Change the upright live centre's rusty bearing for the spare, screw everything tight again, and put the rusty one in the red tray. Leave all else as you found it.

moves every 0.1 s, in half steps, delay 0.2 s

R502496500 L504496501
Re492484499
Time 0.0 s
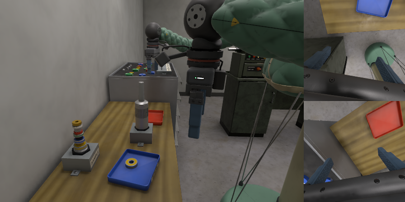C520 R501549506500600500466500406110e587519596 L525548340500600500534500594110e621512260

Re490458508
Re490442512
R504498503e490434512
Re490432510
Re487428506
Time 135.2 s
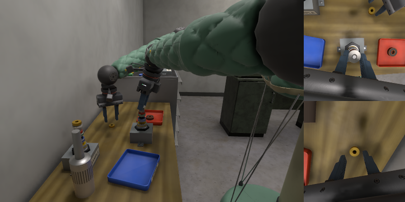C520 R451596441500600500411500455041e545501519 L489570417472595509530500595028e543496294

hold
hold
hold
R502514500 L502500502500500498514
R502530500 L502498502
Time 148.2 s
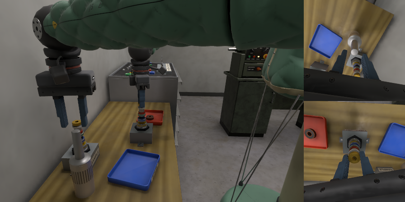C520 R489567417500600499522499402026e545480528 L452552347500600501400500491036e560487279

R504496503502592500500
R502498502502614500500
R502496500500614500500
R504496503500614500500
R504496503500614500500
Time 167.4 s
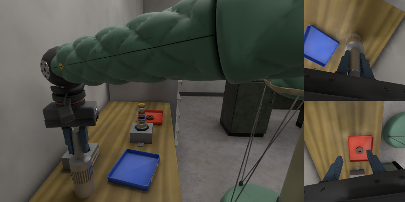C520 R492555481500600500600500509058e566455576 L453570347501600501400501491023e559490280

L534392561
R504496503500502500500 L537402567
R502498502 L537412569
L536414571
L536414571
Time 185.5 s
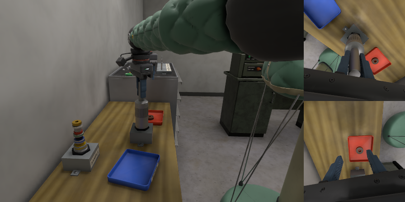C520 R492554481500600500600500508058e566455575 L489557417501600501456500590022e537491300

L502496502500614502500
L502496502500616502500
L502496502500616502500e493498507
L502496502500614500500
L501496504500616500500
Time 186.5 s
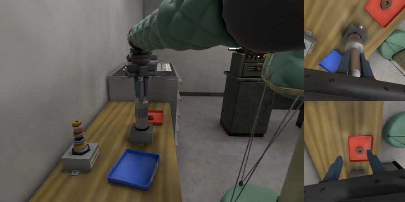C520 R492554481500600500600500508058e566455575 L489557417500600499600500503022e536489301

L503496505502616500500
L503496505502614500500e492502511
L503496505502616500500
L503496505502614500500
L504496503502614500500e495498505
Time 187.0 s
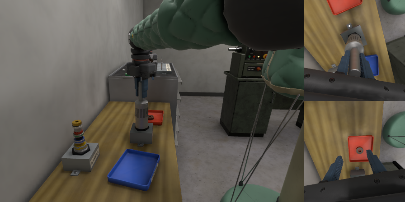C520 R492554481500600500600500508058e566455575 L489557417500600499553499415022e536488301

L504496503502616500500
L503496505502616500500
L504496503502614500500e492498511
L504496503502616500500
L504496503502606500500
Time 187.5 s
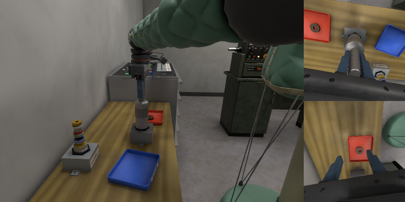C520 R492554481500600500600500508058e566455575 L489557417499600500453500412022e536487301

L504496503500574500500
L504496503500544500510
L504496503502518500500
L504496503502506498500
hold
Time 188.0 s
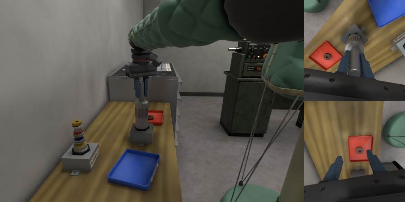C520 R492554481500600500600500508058e566455575 L489557417499600500412500452022e536487300

L502498500500500500500
L502498500
hold
hold
hold
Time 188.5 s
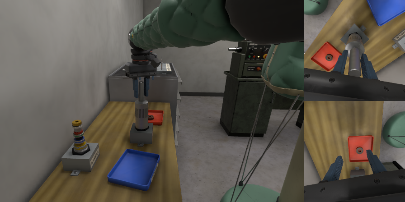C520 R492554481500600500600500508058e566455575 L489557417500600501412500453032e536487300

L504496503500454500500e492498509
L504496503498408500500
L502496500498390500500
L502500500500388500500e492512511
L502496500500386500500
L504494501500384500500e492506511
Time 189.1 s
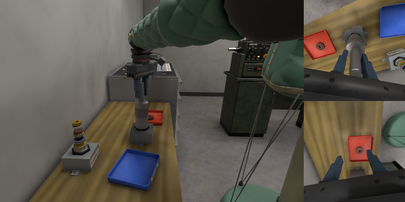C520 R492554481500600500600500508058e565455575 L489557417500600500466500406032e536487301

L504496501500384500500
L502496502500386502500
L502498502498386500500e490504510
L504496503500388500500
L504496501500388500500
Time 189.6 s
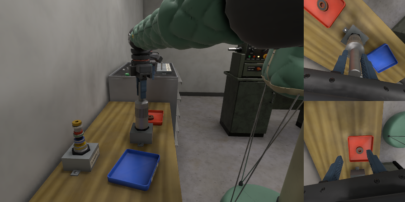C520 R492554481500600500600500508058e566455575 L489557417500600500565500424032e536488301

L504496501500386500500
L502496500500386500500e492506511
L502496500498388500500
L504498501498386500500
L504498503500384500500e492510511
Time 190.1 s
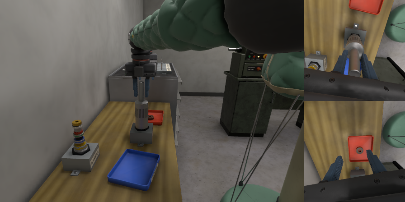C520 R492554481500600500600500508058e566455575 L489557417500600500599500516032e536489301

L502496502500388500500
L502496500500386500500e495504505
L504498501500388500500
L504496501500388500500
L504496503500386500500e495508505
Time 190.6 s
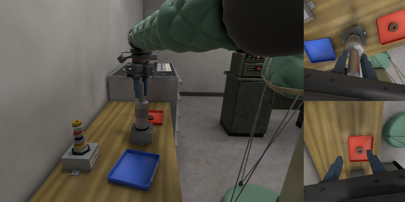C520 R492554481500600500600500508058e566455575 L489557417501600500535500594032e536490301

L502496502500392500500
L502496502500422500500
L504498501500458500468
L504496501500484500500
L502496500500494500500
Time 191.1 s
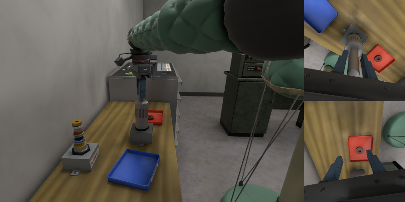C520 R492554481500600500600500508058e566455575 L489557417501600500461500592032e537491301

hold
hold
hold
hold
L502496502500548502500e490496512
L502496502500594502500
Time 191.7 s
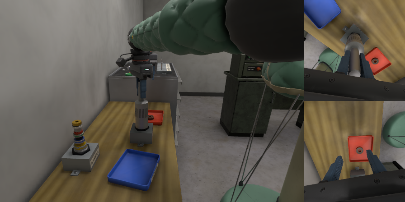C520 R492554481500600500600500508058e566455575 L489557417501600501456500590022e537491300

L502496502500614502500
L502496502500614500500
L502496502500614500500e493500507
L502496502502614502500
L504496503502614502500e492496511
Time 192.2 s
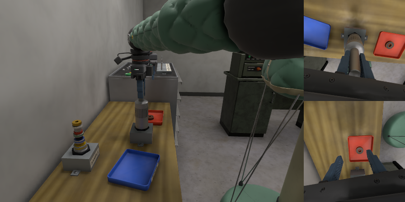C520 R492554481500600500600500508058e566455575 L489557417501600500538500592022e536490301

L502496502500616500500
L501496504500614500500
L501496504502614500500e492498509
L504496503502616500500
L504496503502616500500
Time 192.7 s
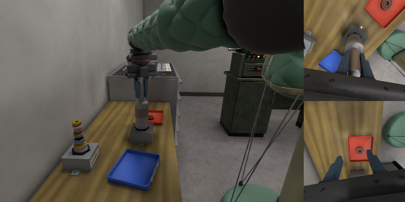C520 R492554481500600500600500508058e566455575 L489557417501600499599500515022e536489301

L504496503502616500500e495500505
L503496505502616500500
L503496505502614500500
L503496505500614500500e493500507
L504496503502616500500
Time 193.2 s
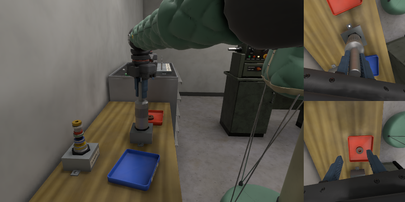C520 R492554481500600500600500508058e566455575 L489557417500600499562500421022e536488301

L504496503502614500500
L504496503502616500500e495498505
L504496503500616500500
L504496503500598500500
L504496503502578500500
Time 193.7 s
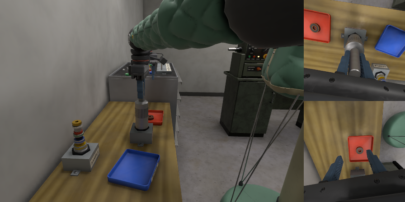C520 R492554481500600500600500508058e566455575 L489557417500600500464500407023e536487301

L504496503502548500500
hold
hold
hold
L504496503500500500514
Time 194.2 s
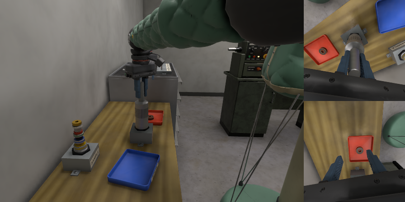C520 R492554481500600500600500508058e566455575 L489557417500600501427500432023e536487301

L504496503500498500500
hold
L504490503
L502470500e492490509
L502446500e495480503
L504420501e495474503
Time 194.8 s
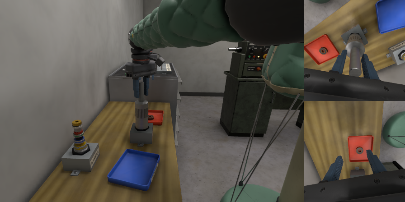C520 R492554481500600500600500508058e566455575 L489554417500600500427500431037e536486301

L507404497500500500506
L513416482500496500500
L521434463500492500512
L533466437498488500500
L542486424498486500505
